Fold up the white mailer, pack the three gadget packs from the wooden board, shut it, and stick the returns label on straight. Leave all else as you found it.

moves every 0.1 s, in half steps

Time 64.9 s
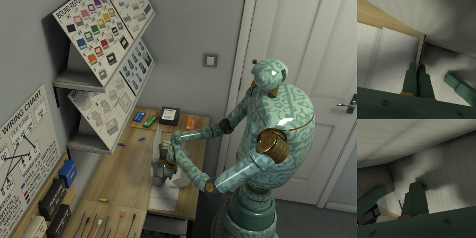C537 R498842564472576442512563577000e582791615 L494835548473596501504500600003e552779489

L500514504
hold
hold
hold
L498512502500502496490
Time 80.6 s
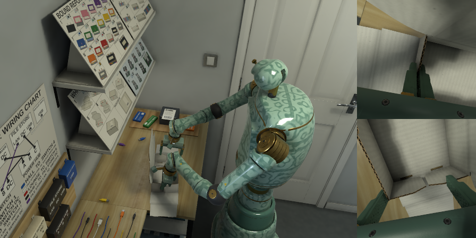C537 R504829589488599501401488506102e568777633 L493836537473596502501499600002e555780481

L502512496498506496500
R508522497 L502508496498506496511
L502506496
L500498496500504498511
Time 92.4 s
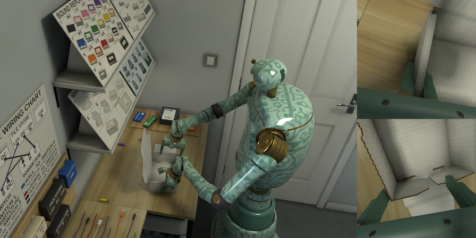C537 R503828589481598501402481505100e570779635 L493839537455589502502499600009e560784477

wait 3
L502500500
L502500500498500500508
L502502500
hold
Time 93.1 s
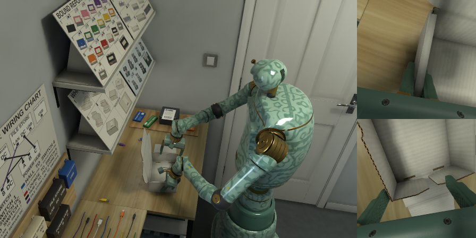C537 R503828589481598501402481505100e570779635 L493839537455589501502500600009e560784478

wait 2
L500504500
L500506500
L500512500
L500518500
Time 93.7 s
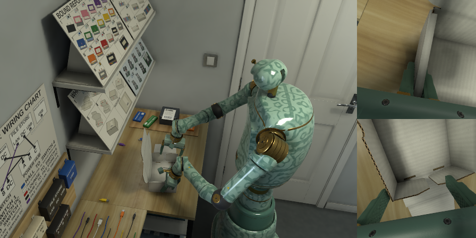C537 R504828589481598501402481505100e570778635 L493840537455589501502500600009e560784478

L502522498500500500500
L502524498
L502524498
L500524498
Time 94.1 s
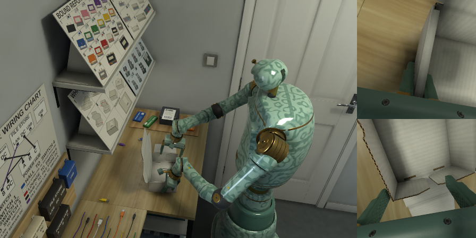C537 R504828589481598501402481505100e570778635 L494841538456590501502499600010e560784479

L500522498
hold
hold
R498498500 L498514498
R498494500500500500507 L498508498500500504510
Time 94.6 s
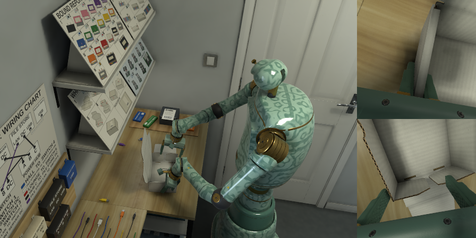C537 R504828589481598501402481505104e570779635 L494842538457590501502499600009e560784479

R498488500 L496498498500500502509
R498482502500500498493 L496484498500500500500
R491466511499500492500 L498472498499500494500
R486454523498508486470 L500464500499500486494
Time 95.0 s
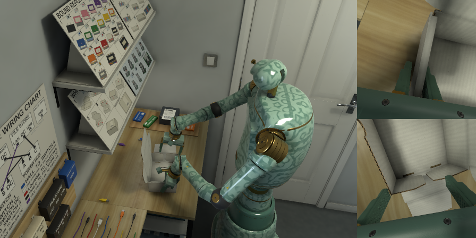C537 R502822590485599500401485506085e568777635 L493838537460592501502500600012e560783478

R485464543493532493500 L502468502499500486500
R490484557490558503478 L502480500499500490488
R495494568487572507500 L502488500
R497498570487576509481 L502496502500500498500
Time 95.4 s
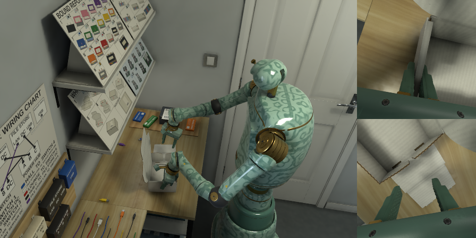C537 R500819602484599499413486547040e569775641 L494834537466594501502500600009e557782479

R500504572489578509500 L502500502502502500500
R508510573489576509487 L500500504502504500500
R518518576487576509500 L501498506504508500500
R526524579485576506500 L501498510506510499500
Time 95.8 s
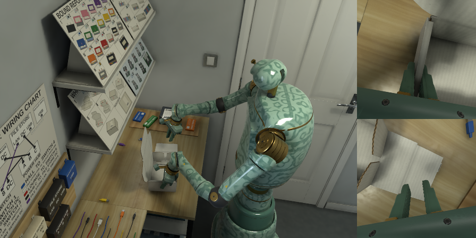C537 R501821616478598501447488584023e577778649 L493834538466594503505499600009e557782479

R532528580485576506500 L501498510506512499500
R532530578485574504477e558520524 L501498510506512501500
R531530572487568505500 L501498508508510501500
R526530561489560505500 L501500508508508499500
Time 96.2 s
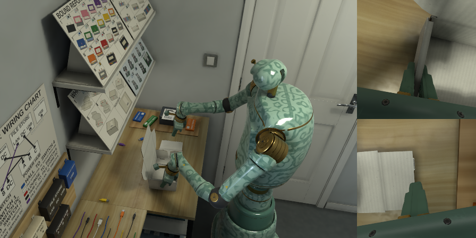C537 R508828634475597503503498600000e589782655 L493834540467594511514493599009e557781478

R516532538494538503500 L502500504506506499500
R508536515498516502500
R502536500500504500500
R500534496 L500498500502500500500
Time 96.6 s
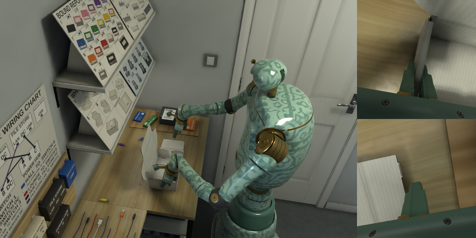C537 R509836637475597504516500599000e593784655 L494834541468594513516492598009e557781477

R500528496
R500520496 L500500500502500500500
hold
R502502500
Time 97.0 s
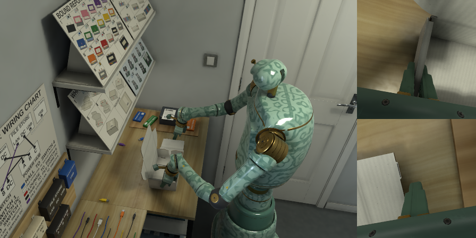C537 R509839637475597504516500599000e593784654 L493834541468594514516491598009e557781477

hold
L502498500
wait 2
R502498500 L502498498
R504496500 Le497494494
L502498500
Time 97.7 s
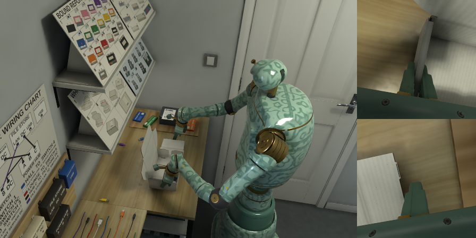C537 R510839637475597504516500599000e594784654 L494834541468594514516491598009e557781476

L502498500
hold
hold
R498504496
R497508492
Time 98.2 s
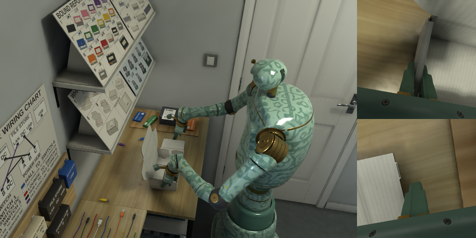C537 R510839637475597504516500599000e593784654 L494834541468594514516491598009e557781476

R494506485
R494498481
R496482481496500502500
R498464482492500501500
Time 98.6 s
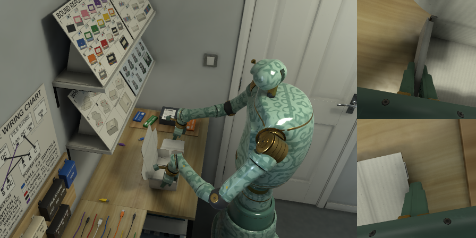C537 R509840634475597504516500599000e592785652 L494834541468594514516491598009e557781476

R496446477484500502500
R495434469475500505500
R493428457465500506500
R492424447459500508500
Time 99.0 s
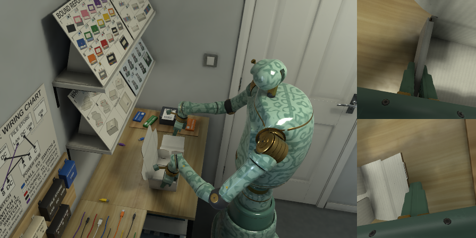C537 R508828629472596491516514598000e592783654 L494834540467594513515492598009e557781476

R489428434457500507500
R488438426459498508500
R488458424463498506500 L502498504500500500500
R489480434471500505500 L502496504498500500500
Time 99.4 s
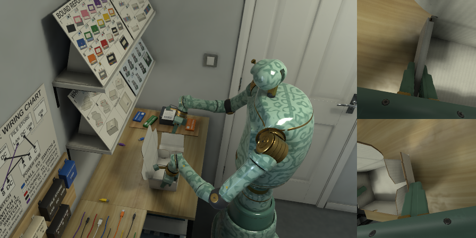C537 R505814615468588464514542590000e591784653 L494834540468594513515492598009e557781476

R494506459484500502500 L502498504496500502500
R498526484494500501540 L502498504496500502500
R500538498498500500540 L502498504494502501500
R500542498498500500540e510516481 L500496504494502501500
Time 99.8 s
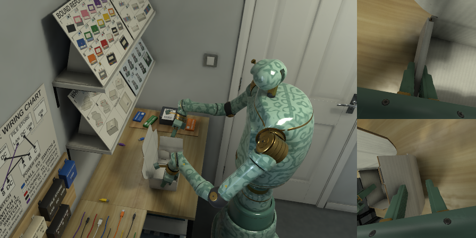C537 R504818608467583455514551585040e592786650 L494834541467594508516497599009e556781478

R499544488500500500538
R497544472498500502535 L502498502500500500500
R494536463492500503500
R495528457488500503495
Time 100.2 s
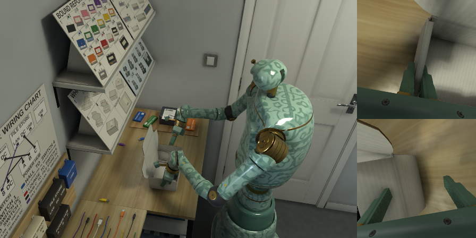C537 R504825604467582453513553583093e593789644 L494834541466594506516500599009e556781479

R493516455
R493504451502500500485 L502498502500500498500
R492494447508500499500
R493494451514500498486
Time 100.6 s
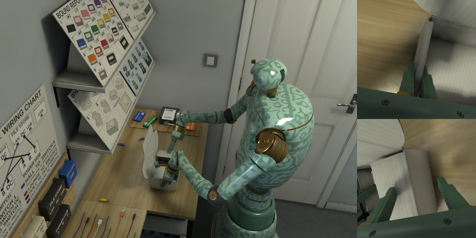C537 R502827594466580451513556582073e591791639 L494834541466594506516500599009e556781479

R494500463525500497500
R496506477532502497495
R497514490536502498500
R499518494538502498496
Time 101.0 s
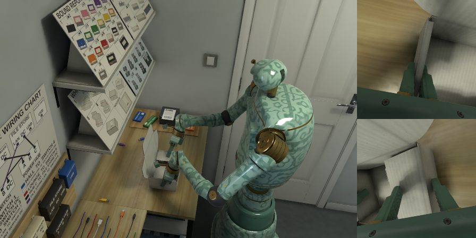C537 R501828589467589469515537592054e586790633 L494834541466594505516500599009e556781480

R498524498540502500500 L502500502502500498500
R498528498540502504494
R498532504535502508500
R498536504531502511492
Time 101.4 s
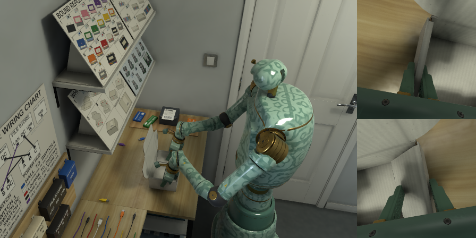C537 R501832589465593493515513598046e583790628 L494834541465594505516500599009e556781479

R499540508523502512500
R499540506515500512490
R501528506507500509491
R502520502499500506500
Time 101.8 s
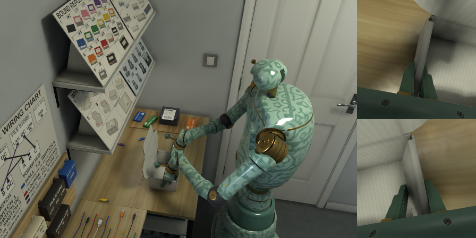C537 R500839591457590508516499599031e585791627 L494834541466594505516500599009e556781480

R503512508
R502508514500500500490
R504506519502500498490
R504506519504500498490
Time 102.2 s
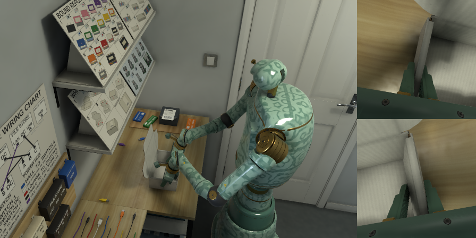C537 R500840592455589505515502599028e586791629 L494834542466594506516500599009e556781480

R504506517504502498490
R503508512506502499490
R503508510506500499490
R501508508506500499490
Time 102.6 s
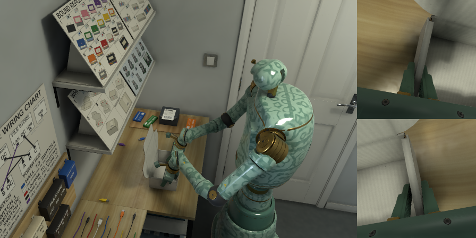C537 R501840593455589505515502599017e586791630 L494834542466594506516500599009e556781480

R501508506504500498491 L500496498
hold
R502508502
hold
R502514502504502498497
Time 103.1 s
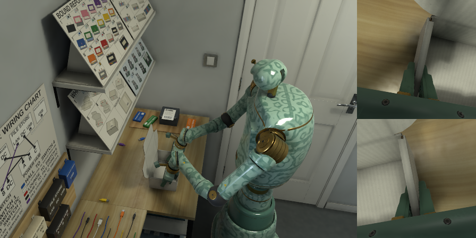C537 R501840594455589506515502599010e586791630 L494834541466594505516500599009e556781480

R502522502
R502528502
R502530502
R502530502
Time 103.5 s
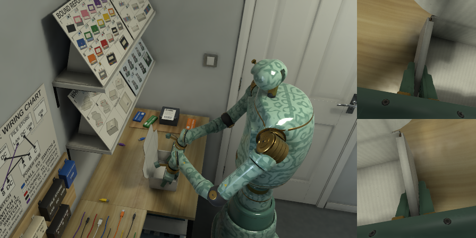C537 R500842594455589506515501599009e586791630 L494834541466594505515500599009e556781480

R502530502
hold
R502528504
hold
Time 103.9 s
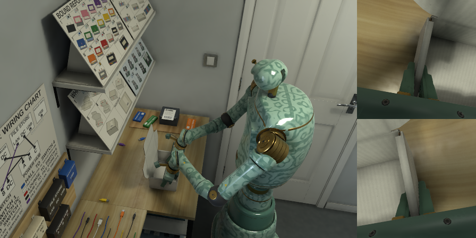C537 R501842594455589506515501599009e586791630 L494834541466594505515500599009e556781480

hold
R502524504502502500505
R502518504502502500519 L500498502502502500515
R502508504504502500500
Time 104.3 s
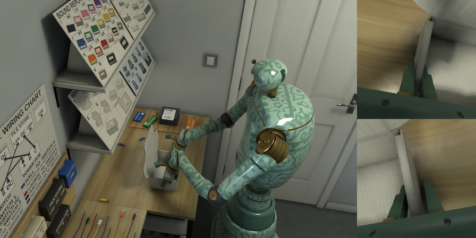C537 R501842594456590505515502599028e586791630 L494834541466594505516500599020e556781480

R502492504504502500505 L500496500502500498513
R508462503500500496500 L504482498500500498500
R512430499499500490500 L510462497498500496500
R518414498498500484500 L516442498499500494500
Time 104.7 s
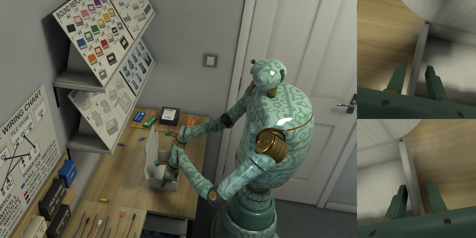C537 R502835594460592506515500599033e586791628 L495830541467594506516500599033e555780479

R519414496498500482500e480492478 L519434496499500494500
R514428498498500486500 L515444496498500496500
R510446499499500490500 L510460497498500496500
R506472501 L506478499
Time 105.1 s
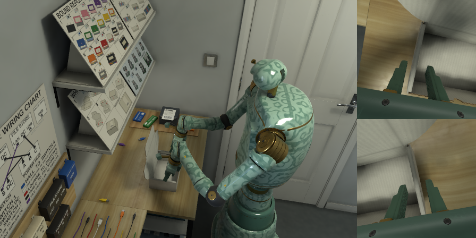C537 R505820593470595504515500599033e583790624 L498818541471595505516500599033e554778478

R502490500500502496500
hold
hold
B500500501
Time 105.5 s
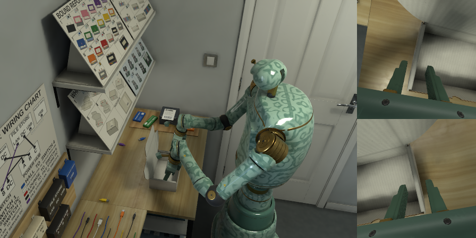C537 R505819593471596505516500599033e582790623 L498817541471596505516500599033e553778478

B500499506
B499496517
B499493530
B499491541
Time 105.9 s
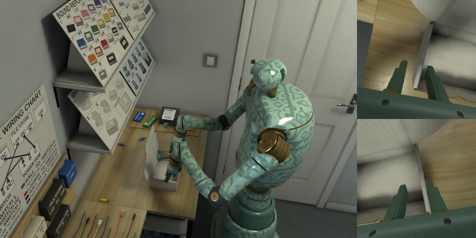C537 R504819589471596503511500599033e579790622 L500817536471596504511500599033e557778476

B498489552
B498487562
B498485569
B498484575
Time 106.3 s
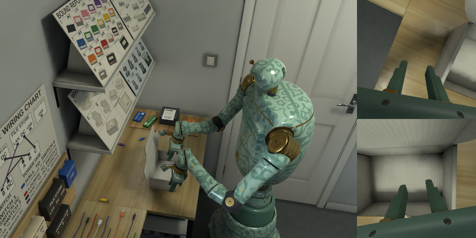C537 R501819573471596499494500600033e569790618 L506817520471596499494500600033e573778470

B498483579
B498482580
B498483579
B498484576
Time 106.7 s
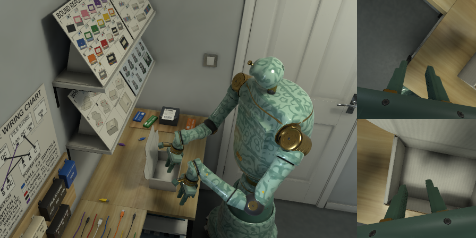C537 R501819550472596492471500596033e557790610 L518817500472596492471500596033e595778467

B498485572
B498486565
B498488556
B499490546
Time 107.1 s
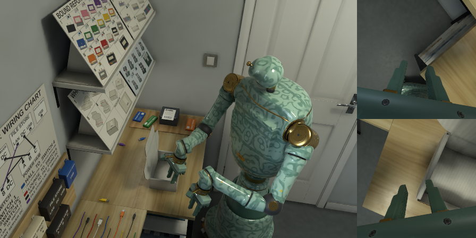C537 R505819534474596487455500589033e549790602 L530817487474596487455500589033e613778469

B499492534
B499495521
B500498509
hold
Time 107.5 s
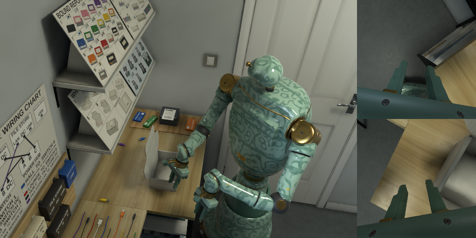C537 R508819526475596485447500585033e546790598 L537817481475596485447500585033e620778470

hold
hold
hold
R501498526 L498498504500502500500
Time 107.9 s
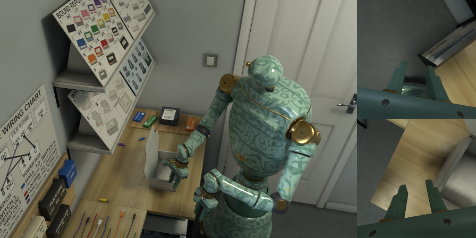C537 R508819526475596485447500585033e546790598 L537817481475596485447500585033e619778470

R502498555 L493498505500506500494
R504498591 L489496509500510500500
R506498615 L487494513500514500500
R504498629 L485494512500516498500
